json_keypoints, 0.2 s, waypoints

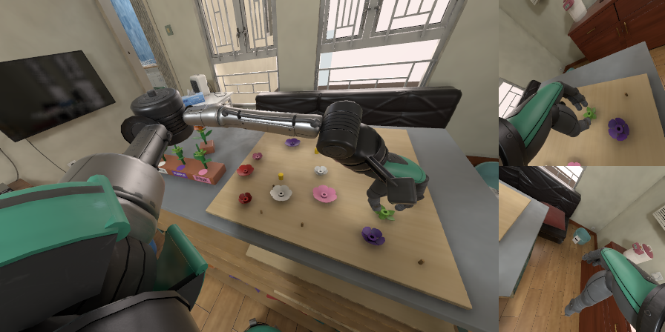R 482 -323 1134, 0 0 -100, 100 0 0, 96, tips 15 -12 123, 21 106 124, 4 106 125, -13 107 122, -28 104 102. L 479 46 902, 8 -6 -100, -74 66 -9, 22, tips 15 -28 124, 24 -65 125, 6 -66 125, -10 -40 66, -22 -39 60. Base. Head 45 30. Camera 165 64 1217, 49 61 -62, 69 -71 -16
{"right": {"points": [482.2, -322.8, 1254.0, 424.1, -322.8, 1134.1, 540.1, -322.8, 1134.0], "thumb": [14.9, -12.0, 123.1], "index": [21.1, 105.6, 124.2], "middle": [3.9, 106.3, 125.3], "ring": [-12.5, 106.7, 121.6], "little": [-28.1, 104.4, 102.2]}, "left": {"points": [470.0, 52.3, 1021.9, 463.5, 59.6, 900.5, 494.9, 31.4, 904.5], "thumb": [15.0, -28.1, 124.0], "index": [23.9, -65.4, 125.3], "middle": [5.9, -65.6, 125.2], "ring": [-10.1, -40.2, 66.2], "little": [-21.6, -39.0, 59.6]}, "base": [0.0, 0.0, 0.000], "head": [0.784, 0.518]}

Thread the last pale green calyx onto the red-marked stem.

{"right": {"points": [482.2, -323.0, 1254.3, 424.1, -323.0, 1134.3, 540.1, -322.9, 1134.2]}, "left": {"points": [473.3, 52.6, 1002.2, 467.1, 59.1, 880.7, 498.6, 31.5, 884.9], "thumb": [15.0, -28.1, 124.5], "ring": [-10.2, -40.1, 66.5], "little": [-21.0, -38.8, 59.8]}, "head": [0.776, 0.518]}
